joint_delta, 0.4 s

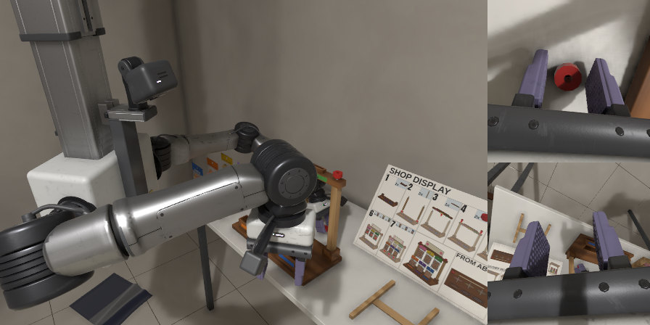R joints 131 40 -114 78 -61 100 124, 559 -300 409, 0 0 -100, -100 1 0, 48. L joints 83 55 -103 83 93 -47 -13, 618 357 22, 33 -26 -91, -63 -78 0, 42. Torso joints 187. Camera 625 -714 801, -25 86 -44, 97 26 -4

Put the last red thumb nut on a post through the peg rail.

L500500500500500500500472
